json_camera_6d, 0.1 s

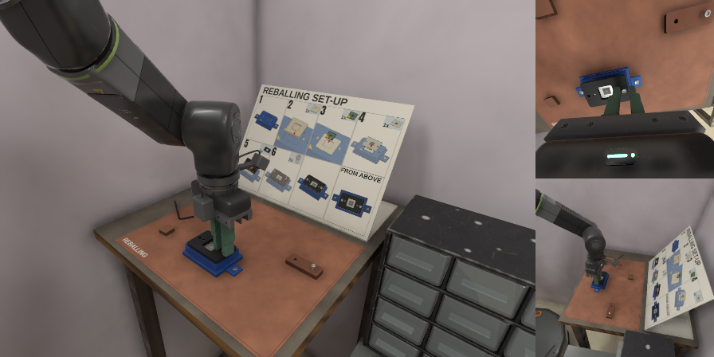R -81 123 562, 0 90 43, 69 31 -65, 16. Base. Camera 402, 0 -90 -44
{"arm": {"position": [-0.081, 0.123, 0.562], "rotation": [0.719, -0.297, 0.628, 0.695, 0.312, -0.648], "gripper": 0.016}, "base": [0.000, 0.000, 0.000]}

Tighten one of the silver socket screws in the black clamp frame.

{"arm": {"position": [-0.081, 0.123, 0.563], "rotation": [0.431, -0.388, 0.815, 0.903, 0.186, -0.388], "gripper": 0.016}, "base": [0.000, 0.000, 0.000]}
